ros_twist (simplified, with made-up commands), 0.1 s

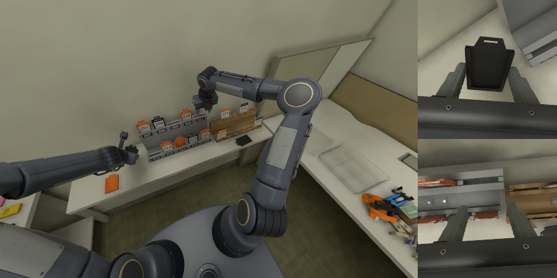R 580 -225 204, 30 0 -96, 1 -100 0, 55. L 532 186 103, 60 0 -80, -47 -81 -36, 60. Base. Camera 43 -30 685, 58 -24 -78, -39 -92 0

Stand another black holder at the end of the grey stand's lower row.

right_twist: {linear: {x: 0.033, y: -0.148, z: 0.023}, angular: {x: -0.04, y: 0.07, z: 0.00}}
right_gripper: {position: 0.055}
left_twist: {linear: {x: -0.047, y: -0.087, z: 0.008}, angular: {x: -0.41, y: -0.46, z: 0.36}}
left_gripper: {position: 0.054}
cmd_vel: {linear: {x: 0.000, y: 0.000}, angular: {z: 0.00}}
